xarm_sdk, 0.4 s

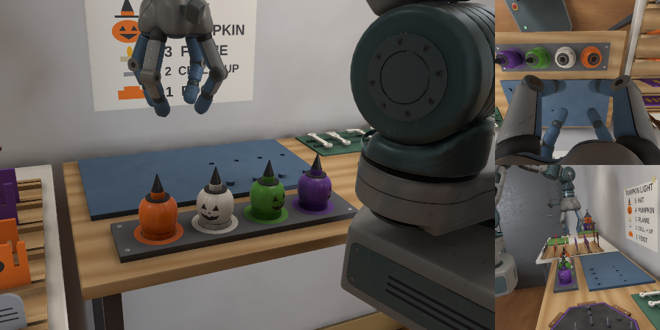R 485 173 198, 0 0 -100, 90 43 0, 60, tips 0 -40 157, 39 0 157, 0 39 157, -39 0 157. Camera -85 557 377, 67 -63 -38, -67 -74 4
arm.set_servo_cartesian([484.9, 172.6, 198.0, -180.0, -0.1, 115.3])
arm.set_gripper_position(319)
arm.move_thumb(0.0, -39.8, 157.1)
arm.move_index(39.2, 0.0, 157.0)
arm.move_middle(0.0, 39.5, 157.1)
arm.move_ring(-39.1, 0.0, 156.9)

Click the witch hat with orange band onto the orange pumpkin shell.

finish()
